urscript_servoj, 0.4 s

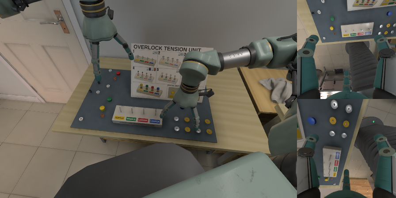R joints 95 58 -109 131 -121 91 88, 353 -257 160, -7 3 -100, -73 68 7, 142, tips 0 -82 147, 71 41 147, -71 41 147. L joints 109 6 -92 74 -111 116 -61, 523 -20 367, 0 0 -100, 0 -100 0, 142, tips 0 82 147, 71 -41 147, -71 -41 147. Torso joints 395. Base. Head -18 51. Camera 98 -26 663, 59 -20 -79, -32 -95 0
servoj([1.6513, 1.0089, -1.9095, 2.2780, -2.1155, 1.5914, 1.5321]) # right
rq_move(0) # right
set_thumb([0.000, -0.082, 0.147]) # right
set_index([0.071, 0.041, 0.147]) # right
set_middle([-0.071, 0.041, 0.147]) # right
servoj([1.8942, 0.1121, -1.6133, 1.2961, -1.9386, 2.0275, -1.0570]) # left
rq_move(0) # left
set_thumb([0.000, 0.082, 0.147]) # left
set_index([0.071, -0.041, 0.147]) # left
set_middle([-0.071, -0.041, 0.147]) # left
set_torso([0.395])
set_base([0.000, 0.000, 0.0000])
set_head([-0.3213, 0.8984])

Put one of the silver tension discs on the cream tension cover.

servoj([1.6854, 1.0098, -1.9371, 2.2990, -2.1747, 1.5829, 1.5516]) # right
servoj([1.8917, 0.1123, -1.6133, 1.2979, -1.9398, 2.0255, -1.0549]) # left
set_torso([0.396])
